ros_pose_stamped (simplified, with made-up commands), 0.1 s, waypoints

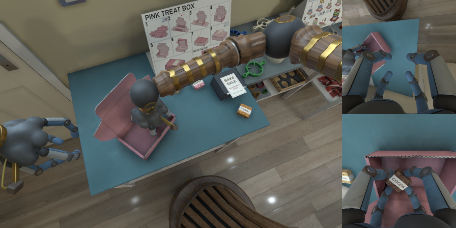R 620 -82 60, 8 -6 -100, 58 81 -1, 50, tips 0 -34 179, 33 0 178, 0 36 179, -37 0 178. L 690 202 216, -15 -27 -95, -33 92 -21, 63, tips 0 41 179, 41 0 179, 0 -42 179, -42 0 179. Base. Camera 388 53 763, 26 -28 -93, -71 -71 2
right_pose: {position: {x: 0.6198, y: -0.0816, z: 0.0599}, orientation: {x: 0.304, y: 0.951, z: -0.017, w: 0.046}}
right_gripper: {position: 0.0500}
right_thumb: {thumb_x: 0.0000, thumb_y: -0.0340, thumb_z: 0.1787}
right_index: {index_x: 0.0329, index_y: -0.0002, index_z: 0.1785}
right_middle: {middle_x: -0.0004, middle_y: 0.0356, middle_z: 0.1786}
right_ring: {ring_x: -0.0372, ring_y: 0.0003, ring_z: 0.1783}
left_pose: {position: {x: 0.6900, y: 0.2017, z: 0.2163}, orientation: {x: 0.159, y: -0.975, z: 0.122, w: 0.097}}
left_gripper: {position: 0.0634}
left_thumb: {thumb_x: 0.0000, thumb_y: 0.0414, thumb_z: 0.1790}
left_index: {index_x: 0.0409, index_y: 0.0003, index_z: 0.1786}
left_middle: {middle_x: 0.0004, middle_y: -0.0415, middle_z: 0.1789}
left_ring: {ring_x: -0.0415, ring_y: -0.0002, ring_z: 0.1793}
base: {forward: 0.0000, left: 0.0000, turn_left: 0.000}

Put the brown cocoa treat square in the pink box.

right_pose: {position: {x: 0.6214, y: -0.0817, z: 0.0363}, orientation: {x: 0.304, y: 0.951, z: -0.016, w: 0.048}}
right_gripper: {position: 0.0351}
right_thumb: {thumb_x: 0.0000, thumb_y: -0.0262, thumb_z: 0.1757}
right_index: {index_x: 0.0211, index_y: -0.0004, index_z: 0.1737}
right_middle: {middle_x: -0.0001, middle_y: 0.0235, middle_z: 0.1738}
right_ring: {ring_x: -0.0269, ring_y: 0.0003, ring_z: 0.1744}
left_pose: {position: {x: 0.6897, y: 0.2016, z: 0.2165}, orientation: {x: 0.159, y: -0.975, z: 0.122, w: 0.097}}
left_gripper: {position: 0.0635}
left_thumb: {thumb_x: 0.0000, thumb_y: 0.0415, thumb_z: 0.1790}
left_index: {index_x: 0.0412, index_y: 0.0005, index_z: 0.1786}
left_middle: {middle_x: 0.0004, middle_y: -0.0417, middle_z: 0.1788}
left_ring: {ring_x: -0.0417, ring_y: -0.0002, ring_z: 0.1793}
base: {forward: -0.0002, left: -0.0005, turn_left: 0.000}
